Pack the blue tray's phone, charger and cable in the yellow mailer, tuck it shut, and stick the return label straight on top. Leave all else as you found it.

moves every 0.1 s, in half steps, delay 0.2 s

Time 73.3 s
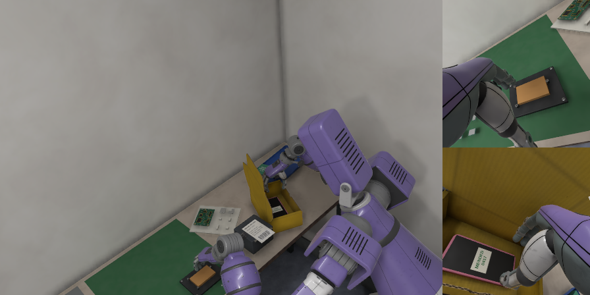C533 R520796609500600499400500495057t515511625i521582625m504583625r488581622e602793613 L453796502500600500582500443096t515512623i521394624m504394625r487393622e496784427

R508502563501538498500t500496500i500501500
R507500562502538501500
R508498563502540501500
R508500560500538500500
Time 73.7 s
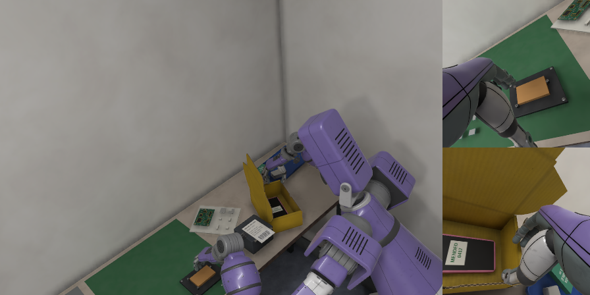C533 R521796622501600499402501522049t515516624i521579625m504581625r488581622e604792614 L453796502500600500582500443096t515512623i521394624m504394625r487393622e496784427

R508500560501538498500
R507500562501538498500
R507498562502540501500
R508500560502538501500
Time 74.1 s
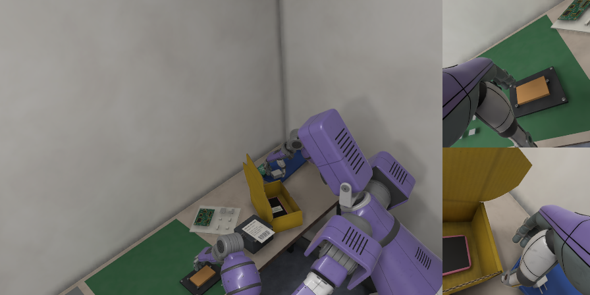C533 R523796635501600500412501548052t515513624i521580626m504580625r488581622e605790615 L453796502500600500582500443096t515512623i521394624m504394625r487393622e496784427

R507500559500538500500
R507506559501538498500
R506514556501538498500
R508524552503538500500
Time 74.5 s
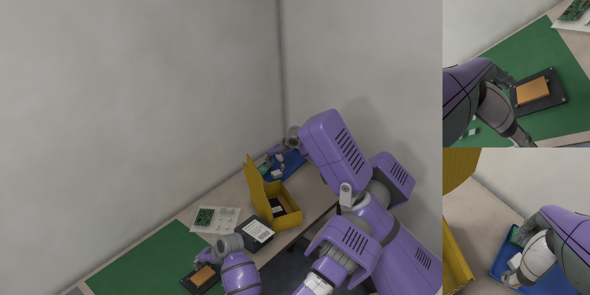C533 R524796647500600499428501570052t515513624i521580626m504580625r488581622e603789616 L453796502500600500582500443096t515512623i521394624m504394625r487393622e496784427

R507530549502540501500
R506534542500536500500
R504532535500530500500
R503526524501520498500
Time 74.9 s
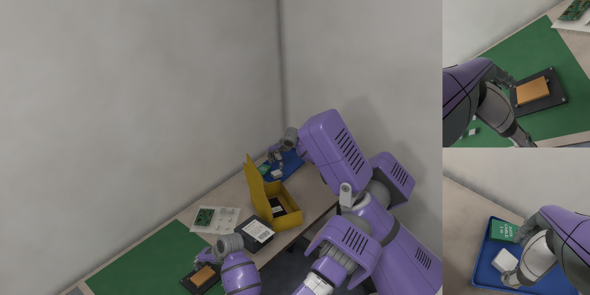C533 R526801658500600500450500587052t515513624i521580626m504580625r488581622e601789615 L453796502500600500582500443096t515512623i521394624m504394625r487393622e496784427

R504518514501512498500
R502508507
R499502502502502501500
hold
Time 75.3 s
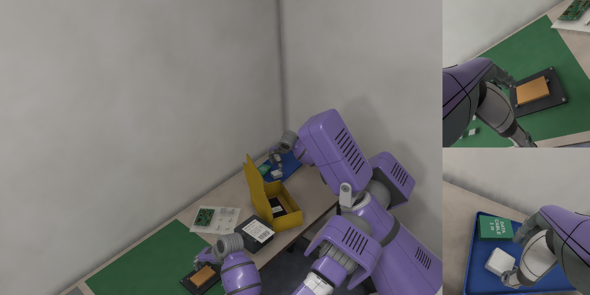C533 R527806662501600500462501592052t515513624i521580626m504580625r488581622e599790614 L453796502500600500582500443096t515512623i521394624m504394625r487393622e496784427

hold
R500510500
R497524500500502500500
R496540502
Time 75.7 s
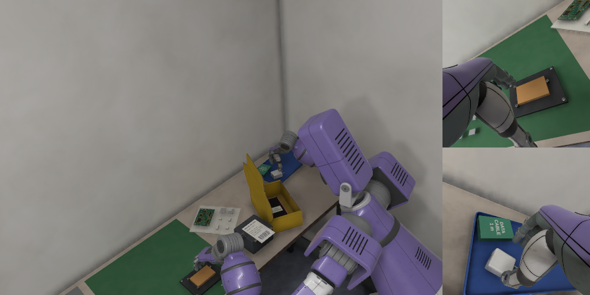C533 R526806662500600500462500593052t515513624i521580626m504580625r488581622e599790614 L453796502500600500582500443096t515512623i521394624m504394625r487393622e496784427

R496548502
R499548502
R500542500500502500500
R498528499
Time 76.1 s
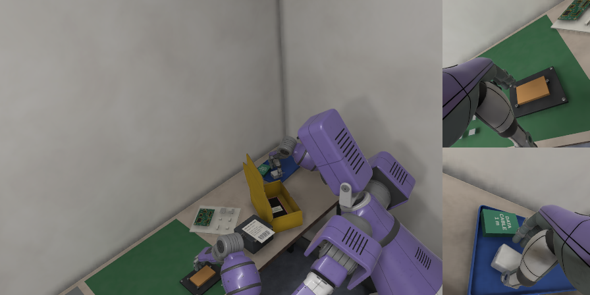C533 R526814663500600500463500593052t515513624i521580626m504580625r488581622e599793613 L453796502500600500582500443096t515512623i521394624m504394625r487393622e496784427

R498518499
hold
hold
hold
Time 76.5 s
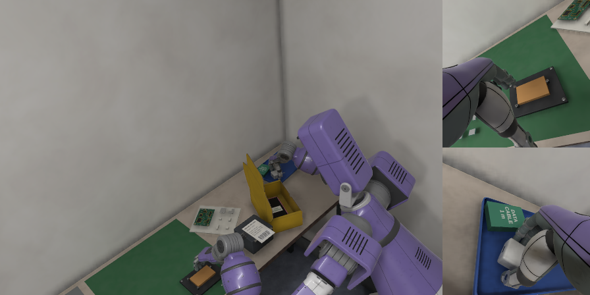C533 R525819662500600500464500593052t515513624i521580626m504580625r488581622e600795611 L453796502500600500582500443096t515512623i521394624m504394625r487393622e496784427

Rt500505500i500495500m500495500r500495500
hold
Rt500505500i500495500m500495500r500495500
Rt500504500i500494500m500495500r500495500
Rt500504500m500495500r500495500
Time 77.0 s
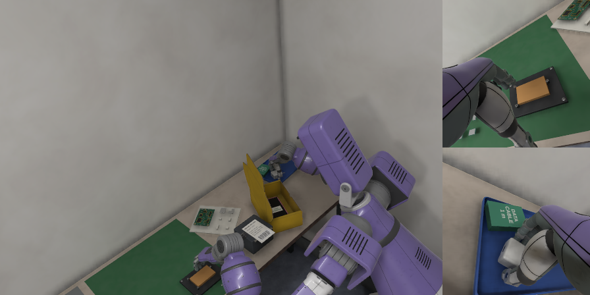C533 R525819662500600500464500593044t515517624i521576626m504576625r488577622e600795611 L453796502500600500582500443096t515512623i521394624m504394625r487393622e496784427

Rt500504500i500494500m500495500r500495500
Rt500499500i500499500m500498500r500495500
Rt500508499i500495499r500494500
Rt501517497i500492498m500497499r500498500
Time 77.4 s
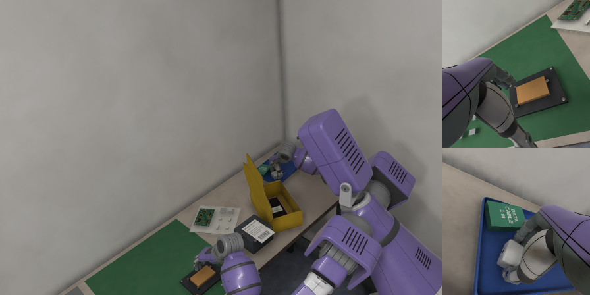C533 R525819662500600500464500593038t515519625i521571626m504571626r488572622e600795611 L453796502500600500582500443096t515512623i521394624m504394625r487393622e496784427

Rt501524494i500488497m500495498r500498499
Rr500497499
Rt500523494i500486497m500493498
hold
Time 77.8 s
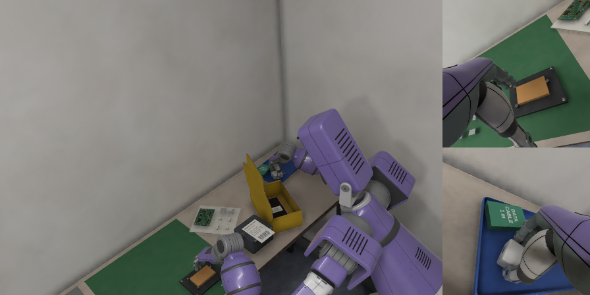C533 R525819662500600500464500593035t516521624i521571626m504571625r487570622e600795611 L453796502500600500582500443096t515512623i521394624m504394625r487393622e496784427

hold
R500494500
R500484500
R500466500500498500500
R500450497
R499440492500492500500
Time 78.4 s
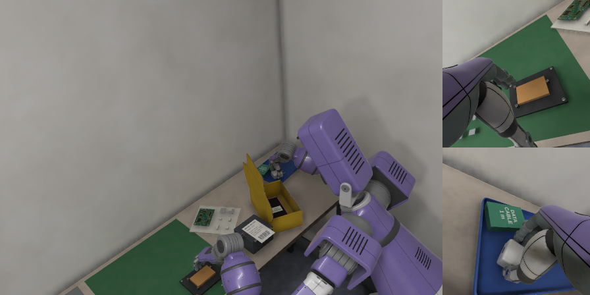C533 R526818662500600500464500593035t516521624i521570626m504571625r487570622e600795611 L453796502500600500582500443096t515512623i521394624m504394625r487393622e496784427

R497438482500486500500
R497446470500476500500
R496460462500470500500
R494470455500464500500
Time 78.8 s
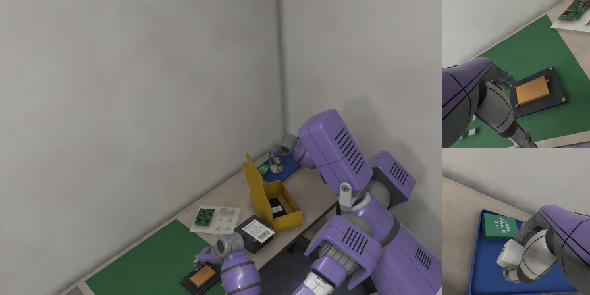C533 R525807661500600500459500591035t516521624i521570626m504571625r487570622e599791614 L453796502500600500582500443096t515512623i521394624m504394625r487393622e496784427

R493478451498460499500
R494480449498460499500
R494480449497460500500
R494480449499460502500
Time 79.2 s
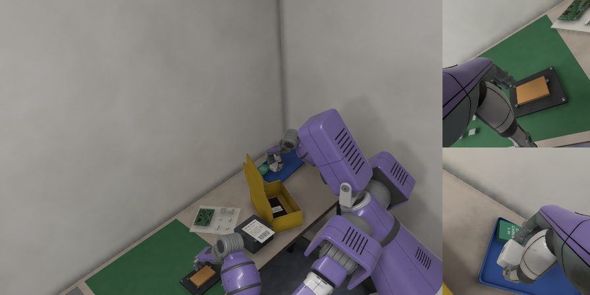C533 R524800653500600501441500581035t516521624i521570626m504570625r487570622e601790615 L453796502500600500582500443096t515512623i521394624m504394625r487393622e496784427

R493480451500460500500
R493480451500460500500
R492480448500460500500
R495484442499460502500
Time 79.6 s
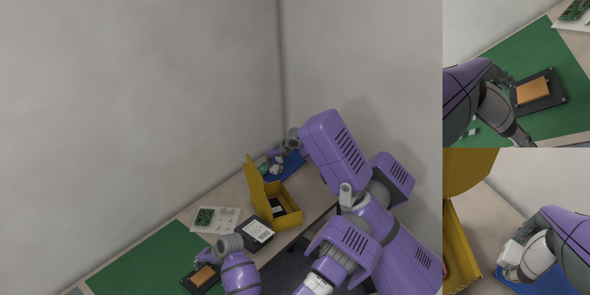C533 R523796641500600500418500558035t516521624i521570626m504570625r487570622e603790615 L453796502500600500582500443096t515512623i521394624m504394625r487393622e496784427

R496488438497460500500
R497494428498460499500t499523494i499486496
R498500421500460500500
R500508409500460500500
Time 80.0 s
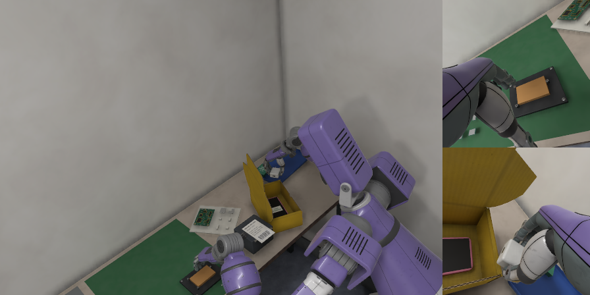C533 R522793631500600500407500536035t516521624i521570626m504570625r487570622e603790615 L453796502500600500582500443096t515512623i521394624m504394625r487393622e496784427

R501510405498460499500
R501510405498460499500
R500510406497460500500
R502510416497464500500
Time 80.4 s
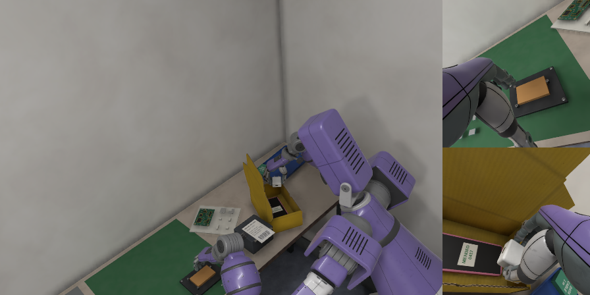C533 R522794612500600501400500505035t515521624i520570626m504570625r487570622e603792613 L453796502500600500582500443096t515512623i521394624m504394625r487393622e496784427

R501508426498468499500
R501506448500478500500
R501504466500486500500
R500502484
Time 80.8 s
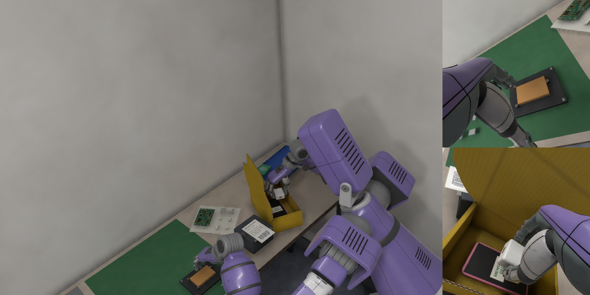C533 R522795595501600500402501479035t515521624i520570626m504570625r487570622e600795611 L453796502500600500582500443096t515512623i521394624m504394625r487393622e496784427

hold
hold
R500500500499498502500
hold
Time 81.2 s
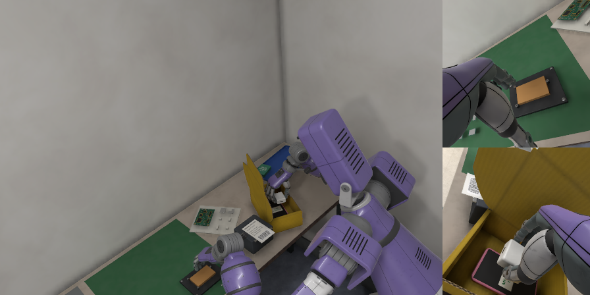C533 R522796590500600500404500473035t515521624i520570626m504570625r487570622e599796611 L453796502500600500582500443096t515512623i521394624m504394625r487393622e496784427

R500500500500500500500
hold
hold
R498510499
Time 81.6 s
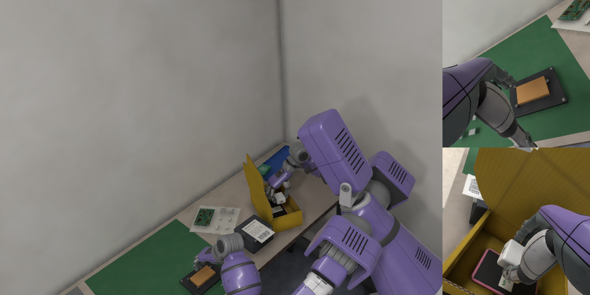C533 R522796590500600500404500472035t515521624i520570626m504570625r487570622e599796611 L453796502500600500582500443096t515512623i521394624m504394625r487393622e496784427

R498524496
R497544495
R497558495
R498564496
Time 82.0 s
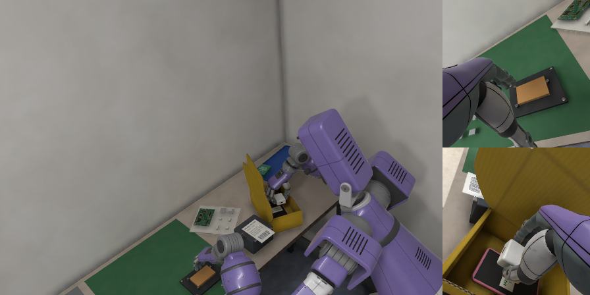C533 R522798590500600500404500472035t515521624i520570626m504570625r487570622e600797610 L453796502500600500582500443096t515512623i521394624m504394625r487393622e496784427

R500564497
R498554499t499522494r501496499
R498538499
R500520500
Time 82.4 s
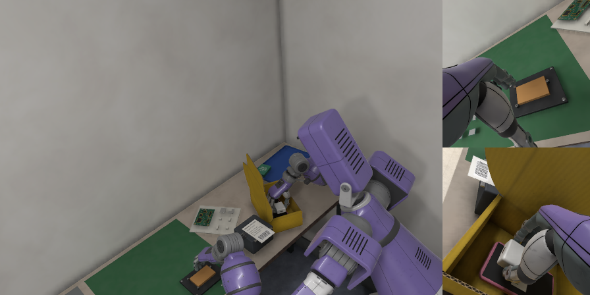C533 R521811589500600500404500472035t515521624i520570626m504570625r487570622e605802607 L453796502500600500582500443096t515512623i521394624m504394625r487393622e496784427

R500512500t499517496i500490498m501496499r500497499
R500504500t500506499i500497499m500499499r500499500
Rt501500500i500501500m500501500r500501500
Rt500499500i500502500m500501500r500502500
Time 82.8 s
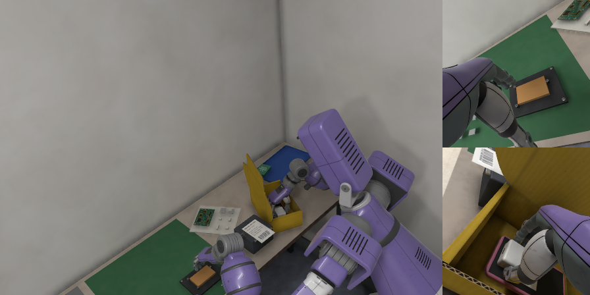C533 R521816589500600500404500472035t515520624i521570625m504570625r488570622e607804605 L453796502500600500582500443096t515512623i521394624m504394625r487393622e496784427

Rt500499500i500502500m500502500r500502500
Rt500498500i500502500m500503500r500503500
Rt500496500i500506500m500505500r500506500
R500500500t500497500i500505500
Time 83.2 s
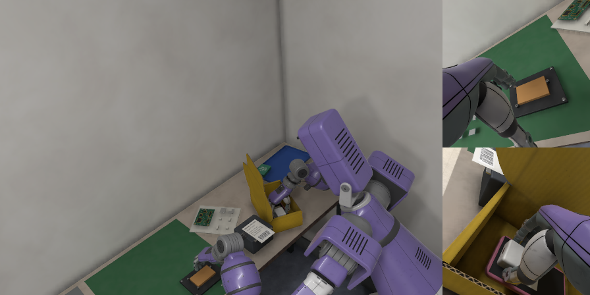C533 R521816589500600500404500472039t515518625i521572625m504572625r488572622e608804605 L453796502500600500582500443096t515512623i521394624m504394625r487393622e496784427

Rt500499500
hold
Rt500501500
hold
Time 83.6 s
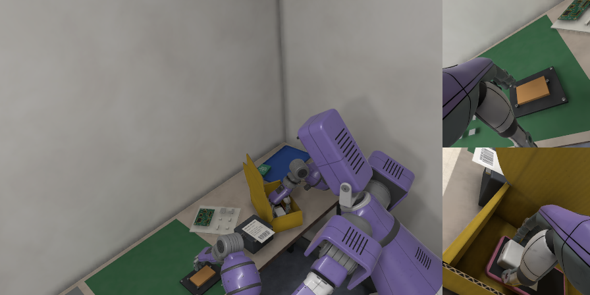C533 R521816589500600500404500472047t515516624i521578625m504577625r487578622e608804605 L453796502500600500582500443096t515512623i521394624m504394625r487393622e496784427

hold
R500492500t500498500i500502500m500502500r500502500
R500480500
R500460500
R499446502
R498434509500502500500
R497428521500506500500t500498500i500502500m500503500r500503500
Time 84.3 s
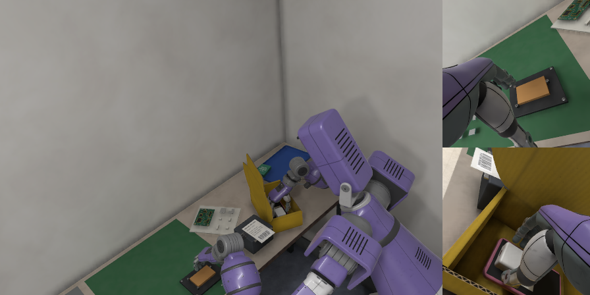C533 R521812589500600500404500472050t515514624i521579625m504579625r487580622e606803606 L453796502500600500582500443096t515512623i521394624m504394625r487393622e496784427

R494440543498512499500t500492500i500508500m500508500r500508500
R491458561498518499500t500492500m500508500r500508500
R487480582500524500500
R485492596500528500500
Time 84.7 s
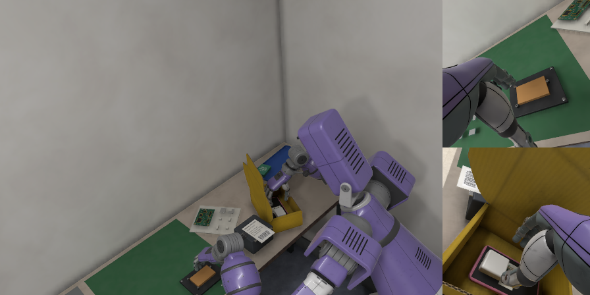C533 R521799593500600500403500476055t515512625i521582626m504582625r487583622e600796610 L453796502500600500582500443096t515512623i521394624m504394625r487393622e496784427

R484500603500530500500
R484502606500530500500
R484504606502530501500
R484504606502530501500
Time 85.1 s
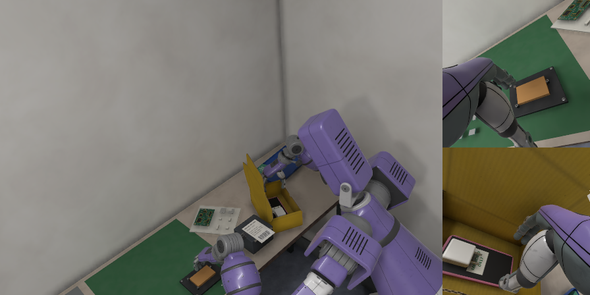C533 R518796612501600499400501495066t515506624i521587625m504587625r487588622e600792613 L453796502500600500582500443096t515512623i521394624m504394625r487393622e496784427

R485508604503530503500
R487512603503530505500
R488516604505530507500
R488518604505530507500
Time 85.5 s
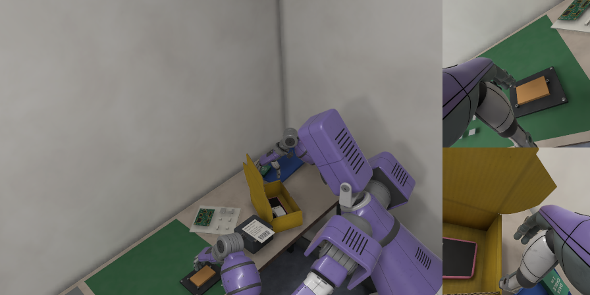C533 R514797633500600499401500516067t515506624i521587625m504587625r487588622e598789615 L453796502500600500582500443096t515512623i521394624m504394625r487393622e496784427

R490520603506532508500
R490522603508532509500
R492522591506528508500
R491518580506522508500
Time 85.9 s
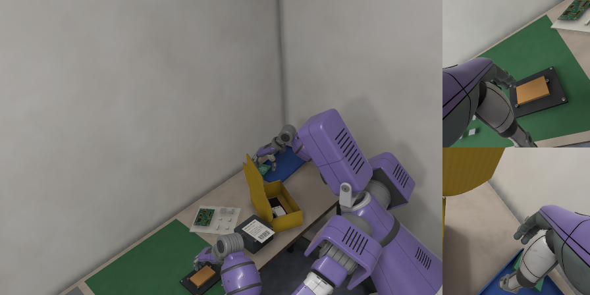C533 R512800652496600501406496534067t515506624i521587625m504587625r487588622e595786616 L453796502500600500582500443096t515512623i521394624m504394625r487393622e496784427

R494512558505516507500
R497508537505512504500
R498504517
R498502506
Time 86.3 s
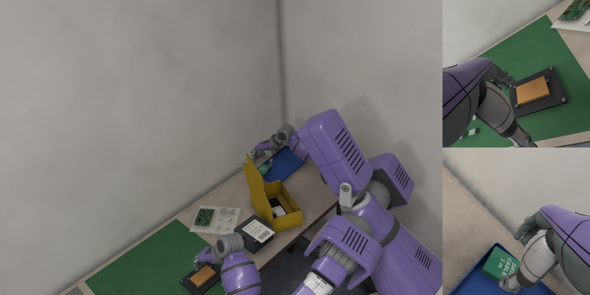C533 R510804671491599505415489551067t515506624i521587625m504587625r487588622e591784616 L453796502500600500582500443096t515512623i521394624m504394625r487393622e496784427

hold
hold
R498510499
R498524499
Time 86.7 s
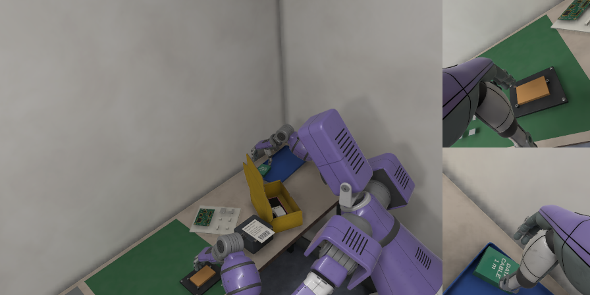C533 R510805674490599506416488553067t515506624i521587625m504587625r487588622e591784616 L453796502500600500582500443096t515512623i521394624m504394625r487393622e496784427

R500540500
R500548500
R500550500
R500544500
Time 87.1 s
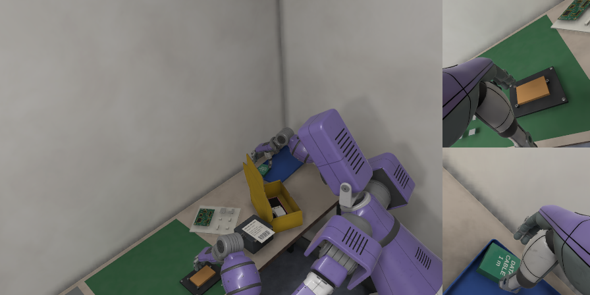C533 R510810673490599507416488553067t515506624i521587625m504587625r487588622e591786615 L453796502500600500582500443096t515512623i521394624m504394625r487393622e496784427

R500528500
R500516500
hold
hold
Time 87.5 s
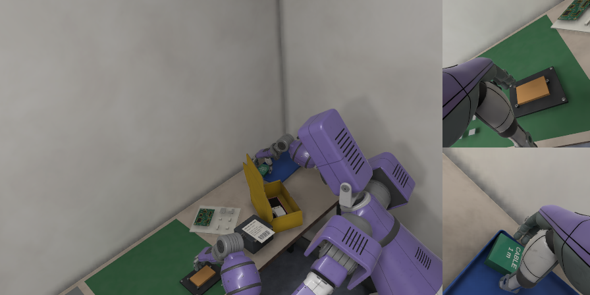C533 R510818673490599507416488553067t515506624i521587625m504587625r487588622e592789613 L453796502500600500582500443096t515512623i521394624m504394625r487393622e496784427

Rt500503500i500498500m500497500r500497500
Rt500505500i500495500m500495500r500495500
Rt500505500
Rt500505500i500495500m500495500r500495500
Rt500504500i500495500m500495500r500495500
Rt500504500i500495500m500495500r500495500
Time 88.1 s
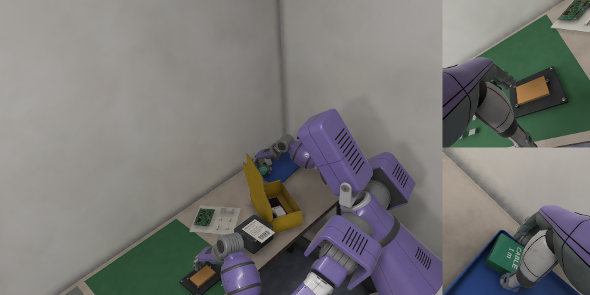C533 R510818673490599507416488553060t515510625i521584625m504584625r487584622e592789613 L453796502500600500582500443096t515512623i521394624m504394625r487393622e496784427

Rt500504500i500495500m500495500r500495500
Rt500499500i501500500m500495500r500495500
Rm500495500r500495500
Ri500501500m500495500r500499500
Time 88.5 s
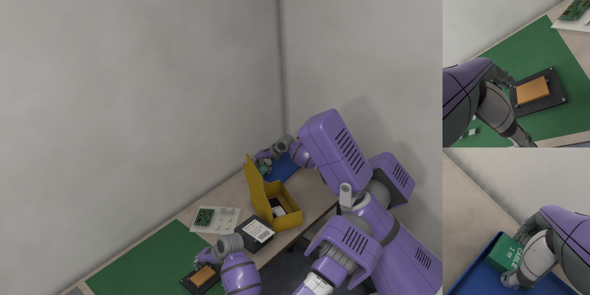C533 R510818673490599507416488553054t515512625i521581625m504581625r487578622e592789613 L453796502500600500582500443096t515512623i521394624m504394625r487393622e496784427

Rm500494500
Rm500494500
hold
Rt500504500i500498500m500499499r500499500
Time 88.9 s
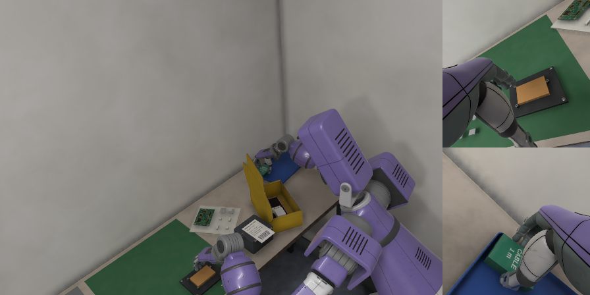C533 R510818673490599507416488553055t515510625i521582625m504578626r487576622e592789613 L453796502500600500582500443096t515512623i521394624m504394625r487393622e496784427

Rt500509500i500496500m500498499
Rt500514499i500493500m501497499r500498499
Rm501495499
Ri500493499m500494499r500498500
hold
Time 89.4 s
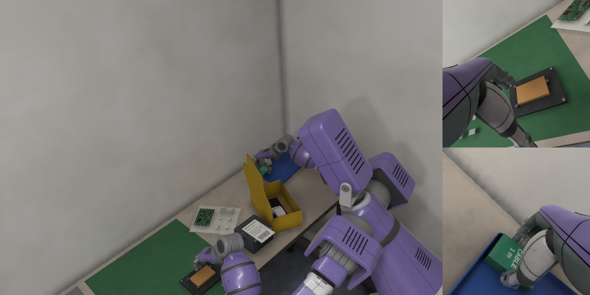C533 R510818673490599507416488553052t516512625i521580626m504578625r487575622e592789613 L453796502500600500582500443096t515512623i521394624m504394625r487393622e496784427

hold
R500498500r500498500
R502492501
R502478501
R504464501
R506454502
R507450504
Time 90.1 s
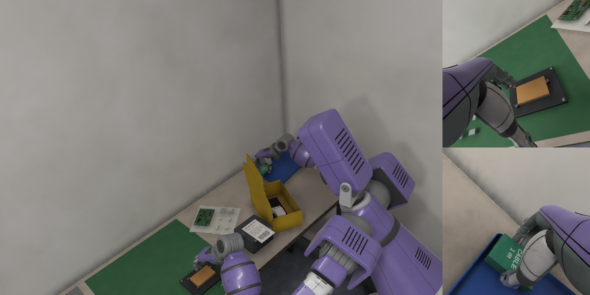C533 R510816674490599507416488553051t516512625i521579625m503577625r487574622e592789613 L453796502500600500582500443096t515512623i521394624m504394625r487393622e496784427

R506458502
R504472501
R502484501
Rt499512498m501495499r500498499
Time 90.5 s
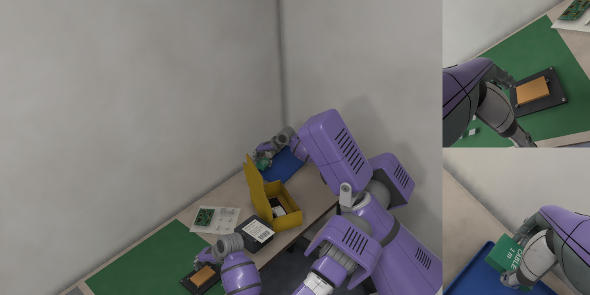C533 R511807674490599507416488553051t516512625i521579625m503577625r487574622e592785615 L453796502500600500582500443096t515512623i521394624m504394625r487393622e496784427

hold
hold
R502496489500496500500
R504492474498490499500
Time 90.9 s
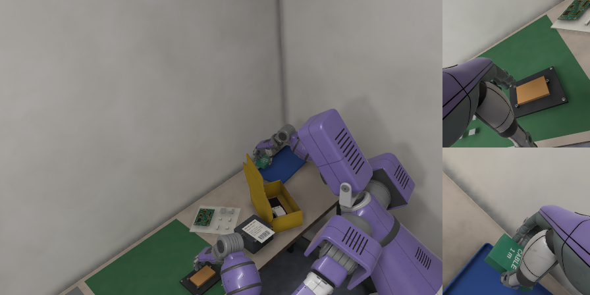C533 R512805674490599507416488553051t516512624i521579625m504577625r487574621e592785616 L453796502500600500582500443096t515512623i521394624m504394625r487393622e496784427

R506484454500482497500
R507476437498474496500
R509470417498468496500
R510466407497464495500
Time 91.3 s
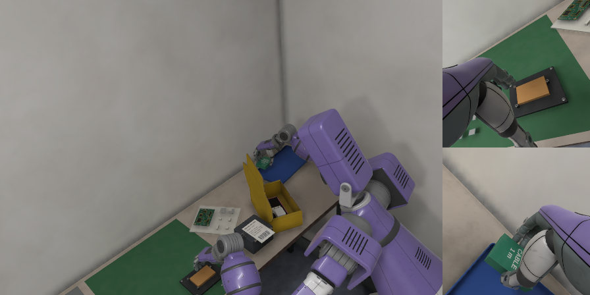C533 R512804669491599506413489548051t515512624i521579625m504577625r487574621e594786616 L453796502500600500582500443096t515512623i521394624m504394625r487393622e496784427

R510464397498460493500
R510462397498458493500
R509466399497458495500
R508472400497460495500
